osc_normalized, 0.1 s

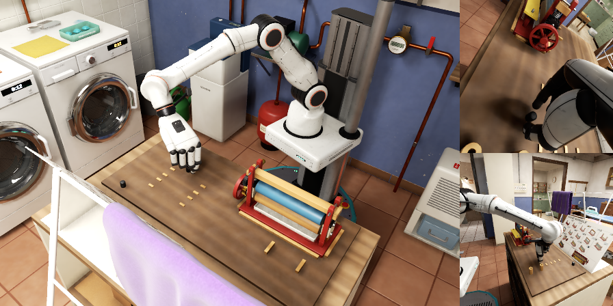R 639 -38 40, 0 0 -100, 4 100 0, 16, tips 21 41 176, 21 94 177, 9 62 105, -14 57 93, -30 55 85. Base. Camera 1182 786 909, -51 -57 -64, -76 65 2

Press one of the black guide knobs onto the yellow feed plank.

[0.000, 0.000, -0.005, 0.000, 0.000, 0.000, 0.77, -0.001, -0.013, 0.004, 0.000, 0.009, 0.004, -0.005, -0.001, 0.011, 0.000, -0.002, 0.011, 0.002, 0.000, 0.007, 0.000, 0.000, 0.000]
